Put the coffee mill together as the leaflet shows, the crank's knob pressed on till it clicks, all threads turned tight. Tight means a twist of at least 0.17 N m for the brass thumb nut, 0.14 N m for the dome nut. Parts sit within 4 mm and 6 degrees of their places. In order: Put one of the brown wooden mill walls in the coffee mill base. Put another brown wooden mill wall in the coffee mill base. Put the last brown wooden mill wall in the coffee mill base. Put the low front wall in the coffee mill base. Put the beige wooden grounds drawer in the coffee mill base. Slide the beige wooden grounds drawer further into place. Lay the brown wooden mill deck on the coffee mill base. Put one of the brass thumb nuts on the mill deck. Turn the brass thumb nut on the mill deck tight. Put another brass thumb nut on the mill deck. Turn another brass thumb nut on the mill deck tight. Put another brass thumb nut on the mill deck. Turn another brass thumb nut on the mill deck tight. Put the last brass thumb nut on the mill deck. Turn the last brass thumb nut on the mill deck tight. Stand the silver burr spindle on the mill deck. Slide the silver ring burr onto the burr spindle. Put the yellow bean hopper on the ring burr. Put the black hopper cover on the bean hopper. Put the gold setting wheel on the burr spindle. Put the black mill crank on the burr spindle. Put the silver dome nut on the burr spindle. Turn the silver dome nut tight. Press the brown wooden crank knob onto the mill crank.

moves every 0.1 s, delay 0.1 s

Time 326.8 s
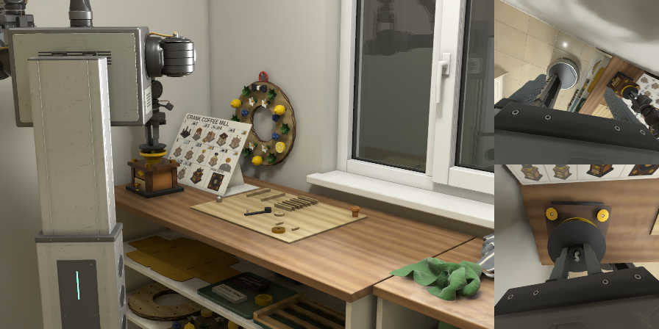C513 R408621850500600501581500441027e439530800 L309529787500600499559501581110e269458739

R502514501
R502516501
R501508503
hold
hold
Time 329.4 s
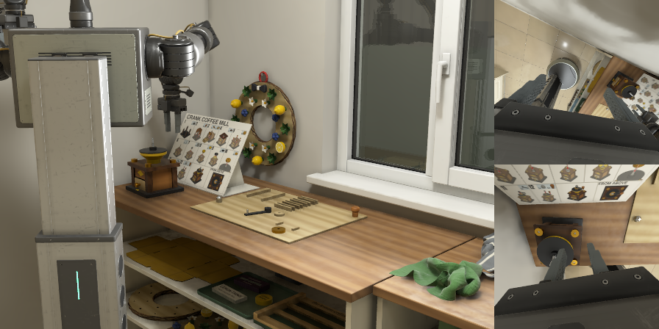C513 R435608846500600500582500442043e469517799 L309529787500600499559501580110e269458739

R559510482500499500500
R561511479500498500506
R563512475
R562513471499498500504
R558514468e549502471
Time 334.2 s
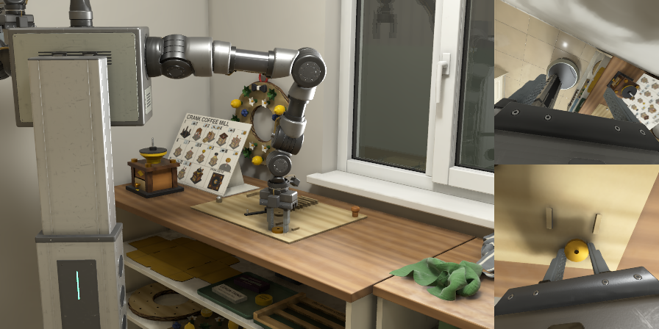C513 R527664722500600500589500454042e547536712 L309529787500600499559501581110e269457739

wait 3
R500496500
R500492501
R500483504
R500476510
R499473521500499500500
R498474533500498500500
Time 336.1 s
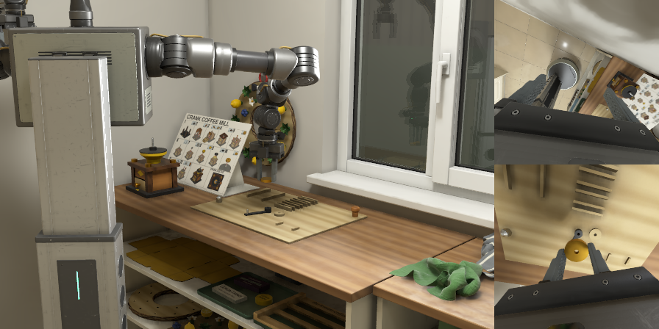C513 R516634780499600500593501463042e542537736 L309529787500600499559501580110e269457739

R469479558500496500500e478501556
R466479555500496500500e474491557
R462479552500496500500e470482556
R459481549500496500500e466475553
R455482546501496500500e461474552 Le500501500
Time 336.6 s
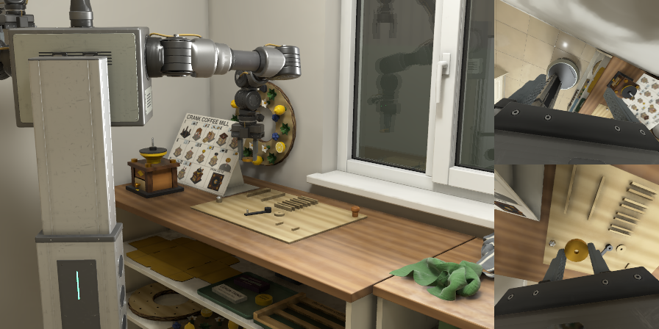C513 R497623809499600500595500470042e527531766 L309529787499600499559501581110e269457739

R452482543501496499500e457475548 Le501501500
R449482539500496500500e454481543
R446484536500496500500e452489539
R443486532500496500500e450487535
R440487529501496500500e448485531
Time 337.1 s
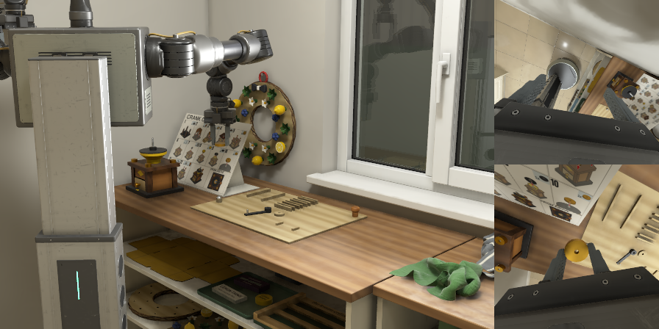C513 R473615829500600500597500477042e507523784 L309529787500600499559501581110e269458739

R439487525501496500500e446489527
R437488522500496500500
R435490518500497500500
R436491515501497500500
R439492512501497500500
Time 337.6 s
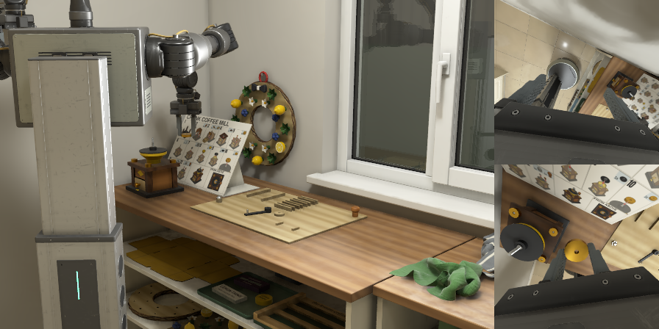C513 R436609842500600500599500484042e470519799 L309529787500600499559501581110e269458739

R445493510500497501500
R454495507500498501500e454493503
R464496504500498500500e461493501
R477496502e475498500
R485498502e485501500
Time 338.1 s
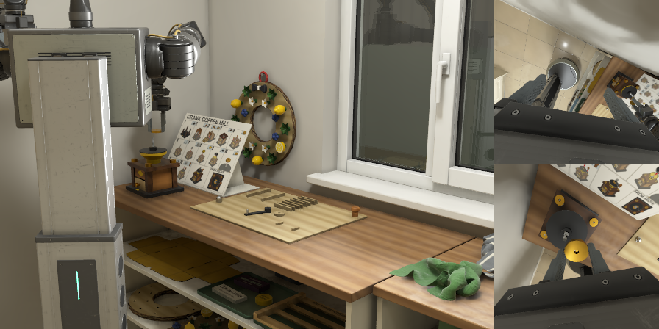C513 R411606845500600500599500489042e447517801 L308529787500600499559501581110e269457739

R494500501e492499499
Re499499500
hold
hold
hold
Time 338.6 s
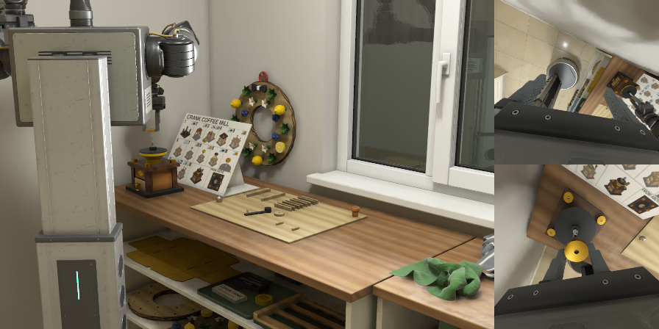C513 R408606846500600500599500489042e446517801 L309529787500600499559501581110e269457739

hold
hold
R500502503
R501506506
R502511508
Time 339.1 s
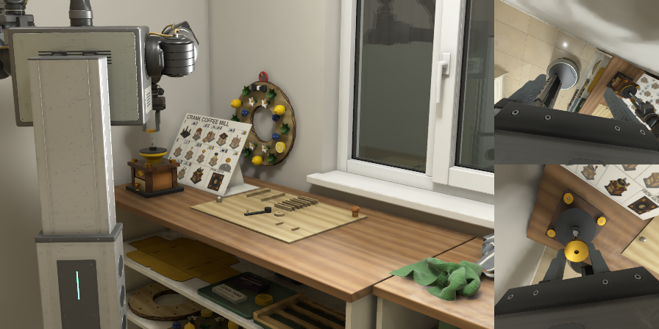C513 R408607847500600500599500489042e444518801 L309529787500600499559501581110e269457739

R502514509
R501514507
R500512503
R500508500
R500504500
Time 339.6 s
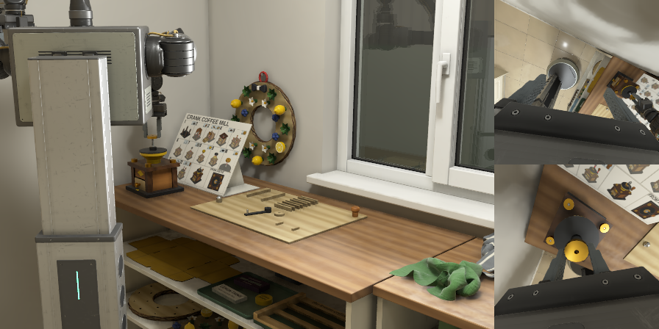C513 R409614850500600500599500489042e440524800 L309529787500600499559501581110e269457739

hold
hold
hold
R500505499
R501510499
R501514499
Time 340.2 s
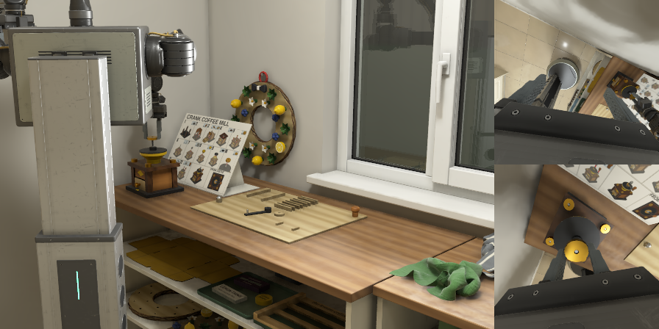C513 R409616850500600500599500489042e440526800 L309529787500600499559501580110e269457739

R500515500
R500512500
R500506500
R500502500
R500500500
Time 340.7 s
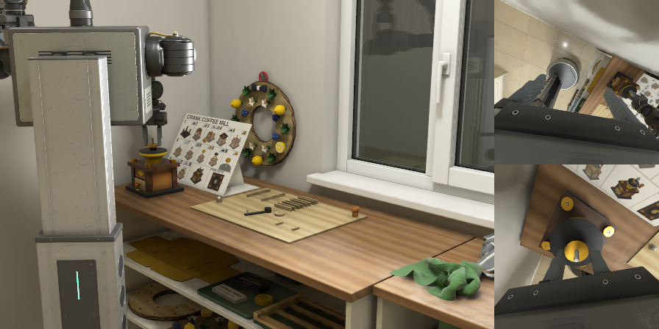C513 R409621850500600500599500489042e439530800 L309529787500600499559501581110e269457739

R500500500500500500490
R500500500500500500490
R500500500500500500490
hold
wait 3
R501500500500500500513
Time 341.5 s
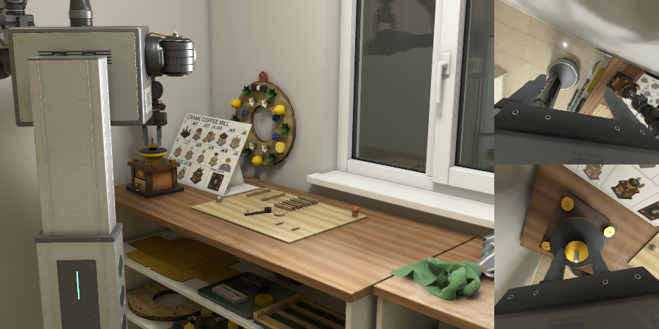C513 R409622850500600500599500489040e439530800 L309529787500600499559501581110e269457739

hold
hold
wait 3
R500496500
R500491500
R500482500
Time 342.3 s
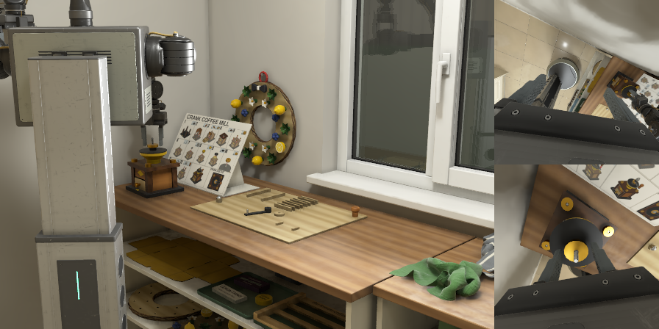C513 R409620850500600500599500489053e439528800 L309529787500600499559501581110e269457739

R502473499
R510472497500502500500
R520475495500504500500
R531484493500506500500
R540493490500508500492
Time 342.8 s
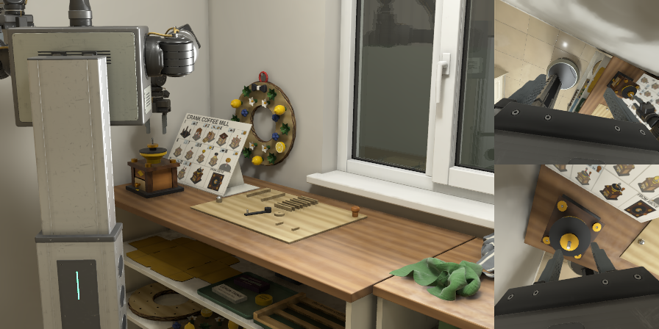C513 R414608849500600500599500485053e447520801 L308529787500600499559501581110e269457739

R547502486499510500500
R552508483499511500485e555499492
R552513481500511500500
R552514479500512500492
R553516475500513500500
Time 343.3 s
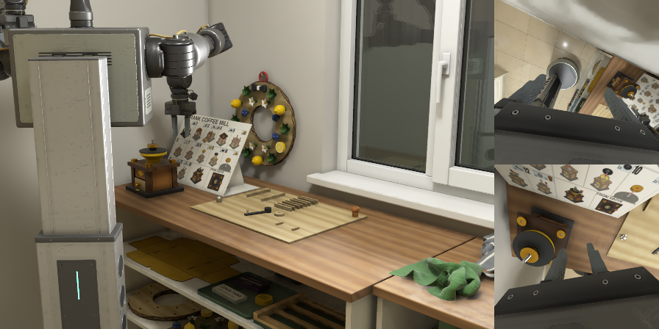C513 R440611841500600501594500466032e474518798 L309529787500600499559501580110e269458739

R555518471499513500500
R554520468499513500500
R552521465500514500500
R551523461500514500500e548511467
R548523459500514500500
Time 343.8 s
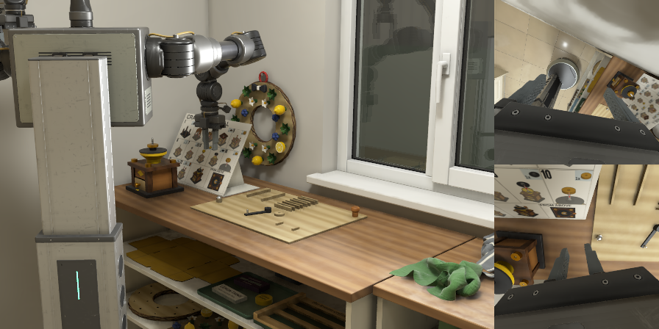C513 R472623823500600500581500442030e509526783 L309529787500600499559501581110e269458739

R544524456500513500500
R542525454500513500500
R539526453500513500500
R537528450500513500500
R533528450500513500500
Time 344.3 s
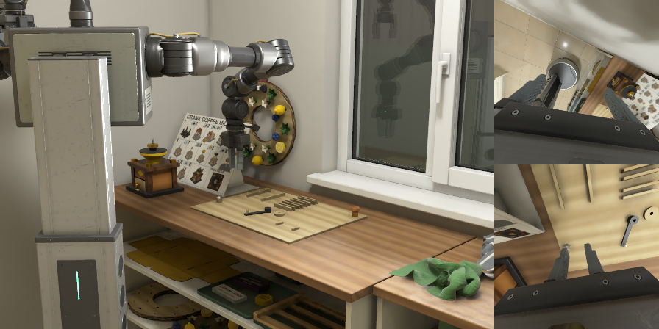C513 R495637799500600500564500423030e530534761 L309529787500600499559501581110e269458739

R530528449500513500500e523508460
R526527452500511500500e519506463
R522524457500509500500
R518520464500508500500
R513516471500507500500
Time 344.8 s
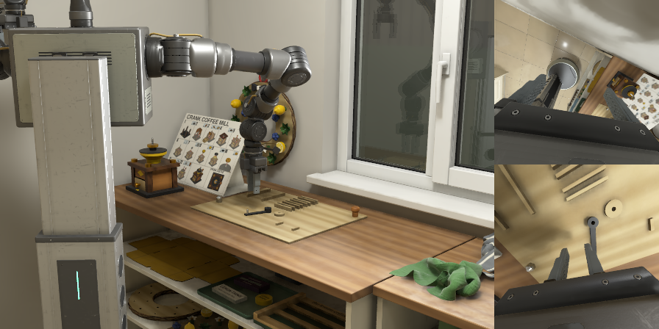C513 R508649776500600500549500413030e539537745 L309529787500600499559501581110e269458739

R508512480
R505507489500502500500
R502503496
hold
R500500500
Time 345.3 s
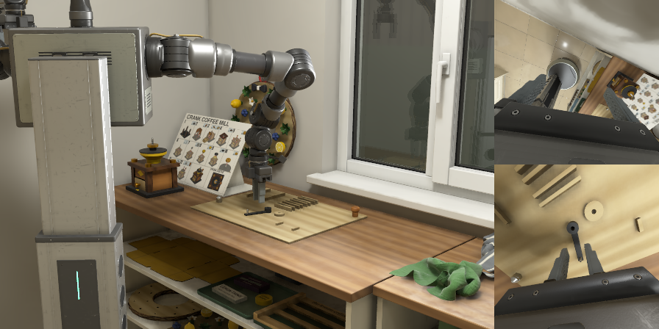C513 R512654769500600500544500410030e541539738 L309529787500600499559501581110e269458739

hold
hold
R500506500
R500512501500501500500
R500519501
R500523501e495516506
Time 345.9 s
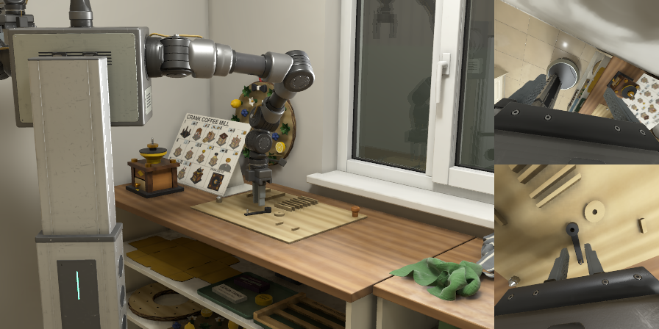C513 R512659769500600500543500410030e540542741 L309529787500600499559501580110e269458739

R500519500
R500511500
R500505500
hold
R500500500
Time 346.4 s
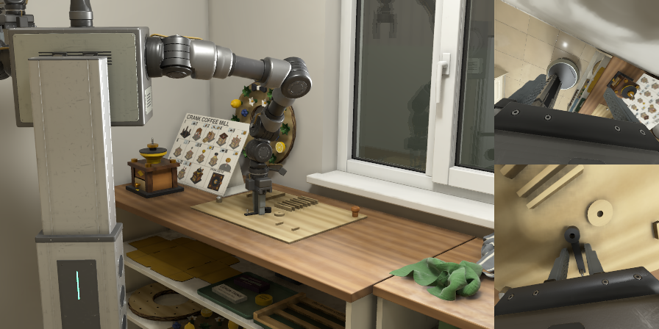C513 R512665769500600500543500410030e539546742 L309529787500600499559501580110e269458739

R500499500500500500470
hold
R500500500
hold
hold
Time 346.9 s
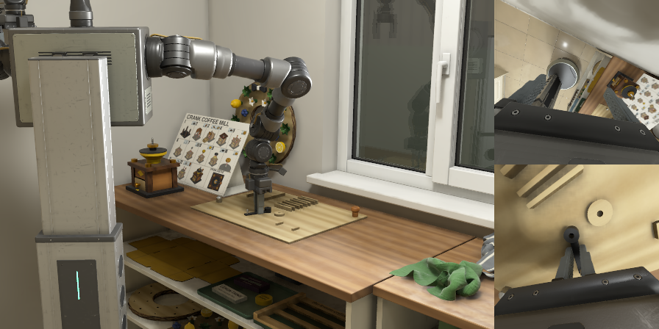C513 R512665769500600500543500410013e539546742 L309529787500600499559501581110e269458739

hold
R500496500
R500491501
R498481505500498500500
R495472511500495500500
R491468521500490500500
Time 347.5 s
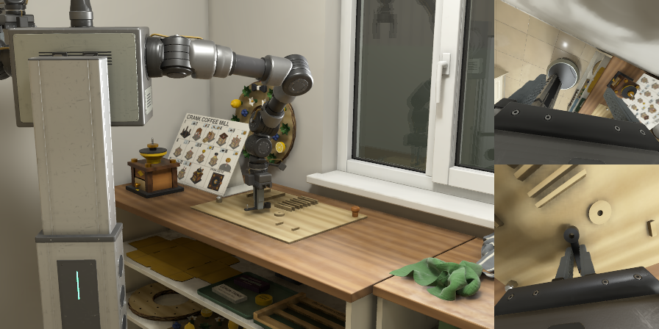C513 R511659771500600501545500411013e540544741 L309529787500600499559501580110e269458739

R486467531499486500500
R480469540499482500500
R477470546500478500500e484489537
R474471547500477500500e481486540
R472472546500476500500
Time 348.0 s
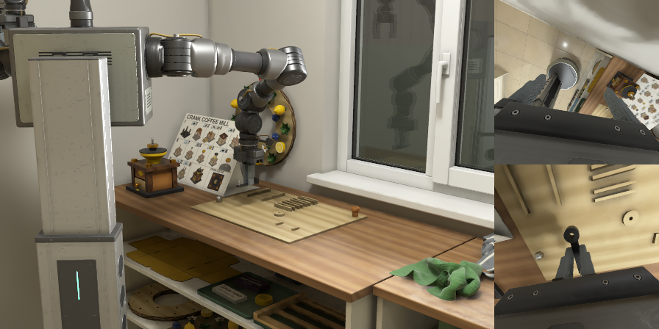C513 R500641793500600500574500433013e534536755 L309529787499600499559501581110e269458739

R469473545500475500500
R467474544500475500500
R462473545500473500500
R456472548500471500500
R451472547500469499500e454482544
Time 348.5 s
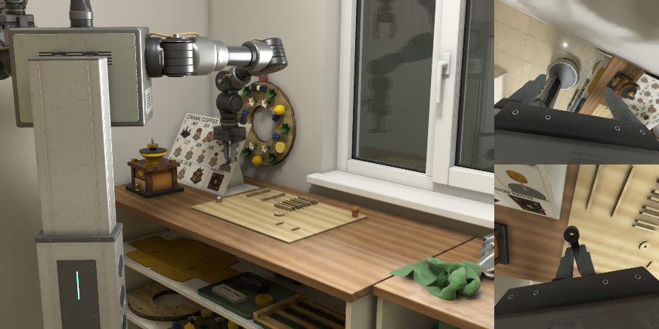C513 R480626817500600500597500476013e516529777 L309529787499600499559501580110e269458739

R448474544501469499500e451479540
R446476540501469500500
R444478537500469500500
R440480535500469500500
R440482531501470500500
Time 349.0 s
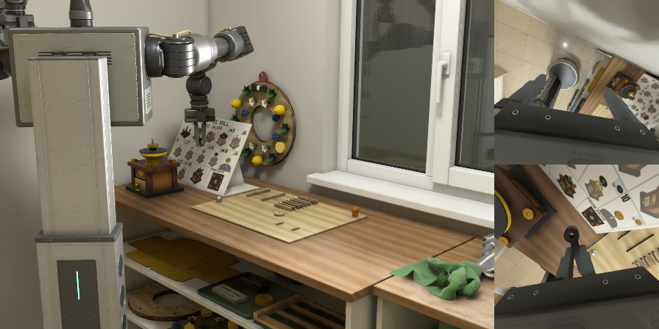C513 R450614837500600500594500534013e486520795 L309529787499600499559501581110e269458739

R442484527501471500500
R446487522500474500500
R454490517500479500500
R464492512501484500500
R475495508501488501500
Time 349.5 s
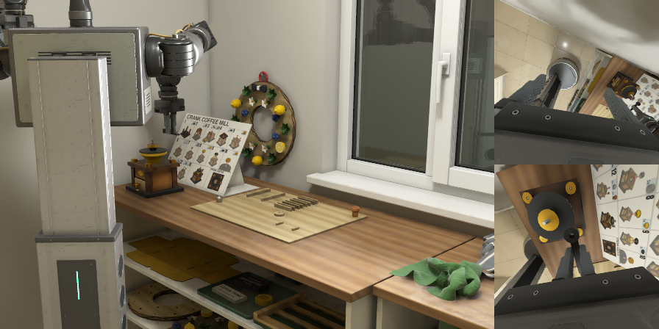C513 R423608848501600500571499570013e457517801 L308529787500600499559501581110e269458739

R485497505500493501500
R493499502500497500500
R499499500500499500500
hold
R500499500
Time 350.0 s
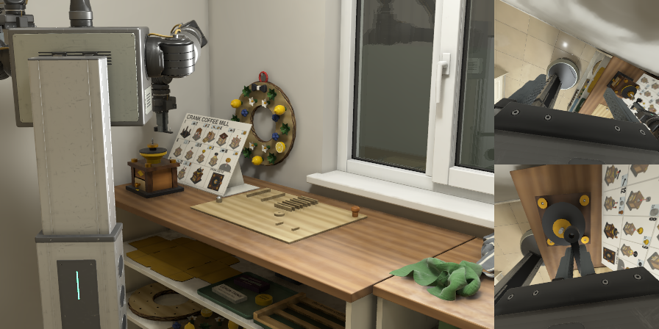C513 R419607849500600500566500575013e452517801 L309529787500600499559501580110e269458739

hold
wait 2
R497502496
R494505493
R491508490
R490511489
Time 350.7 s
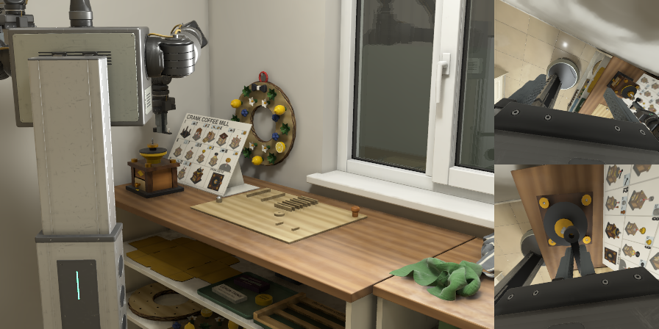C513 R417608847500600500566500575013e453518801 L309529787500600499559501581110e269458739

R493512491
R496512495
R499509498
R500505500
hold
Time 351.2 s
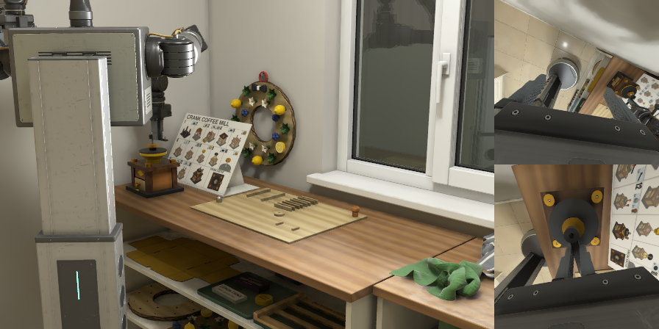C513 R415614844500600500566500575013e452521801 L309529787500600499559501581110e269458739

hold
hold
R500502500
R500506500
R500510499
R500511500
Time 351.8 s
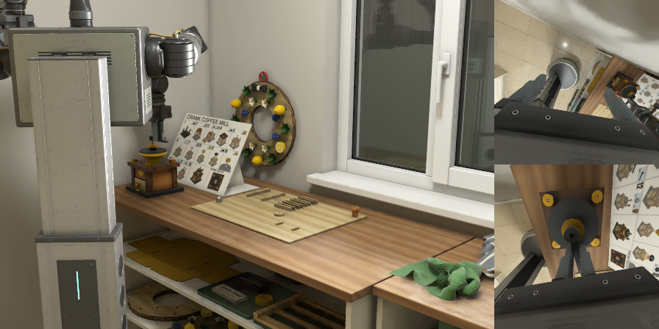C513 R415616844500600500566500575013e452523801 L309529787500600499559501580110e269458739

R500509500
R500505500
hold
hold
R500500500500500500513
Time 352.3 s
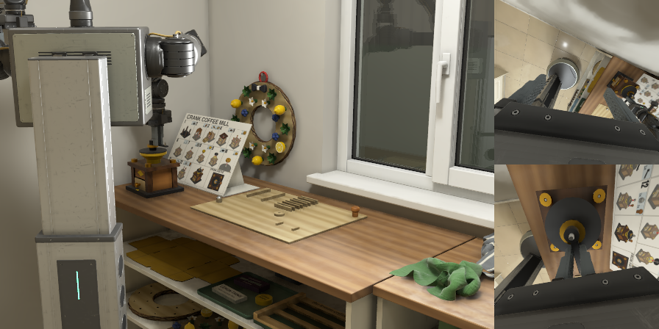C513 R415619844500600500566500575013e452525801 L309529787500600499559501581110e269458739

hold
hold
hold
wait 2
R500497499
R501492499
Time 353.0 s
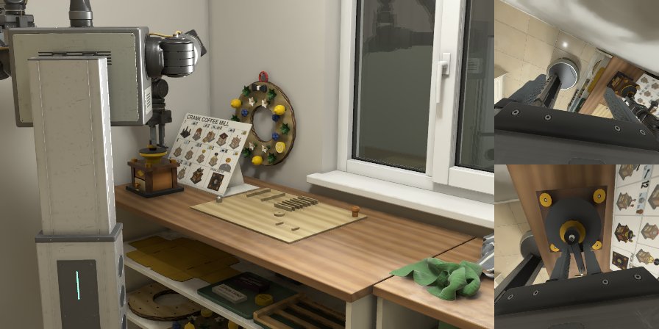C513 R415619844500600500566500575026e451525801 L309529787500600499559501581110e269458739

R505484497500498500500
R510481493500496500504
R520485487500493500500
R529493480500489500504
R536505475500486500500e541491493
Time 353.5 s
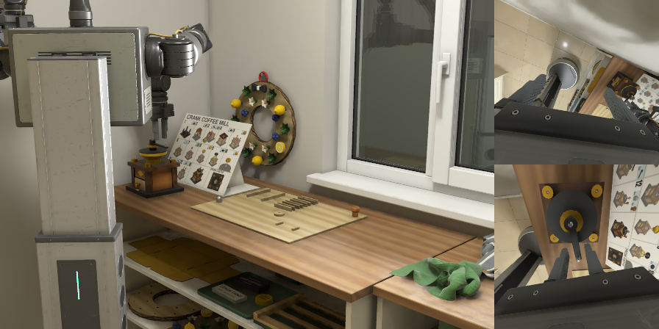C513 R421612840500600500560500580034e464518800 L308529787500600499559501581110e269458739

R541517472499485500504
R542525472499485500500
R541531472500484500500
R539533473500484500500
R540535472499485500500
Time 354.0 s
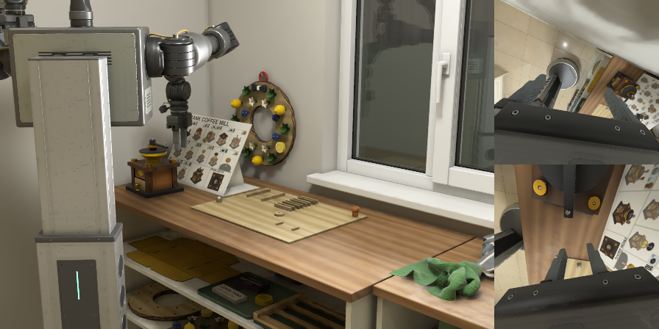C513 R442624826500600501535499594038e486521795 L309529787500600499559501580110e269458739

R542537470499484500500e540526482 Le500500500
R544540469500483500500e544535476
R543539471500484500500e541533474
R539536474500486500500e534528475
R530529479500488500500e526524478
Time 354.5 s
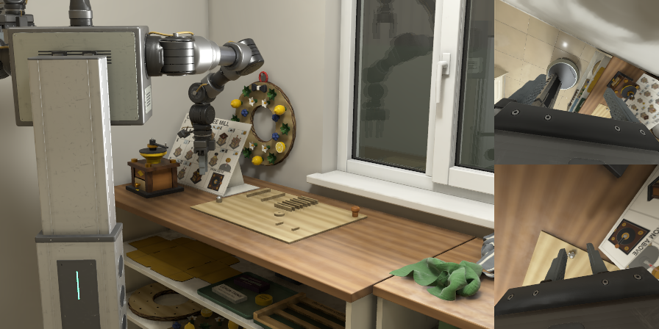C513 R465644811500600500506500600038e506537784 L309529787500600499559501580110e269458739

R524523483500490500500
R516516489500494500500
R510511493500496500500
R504504498
hold
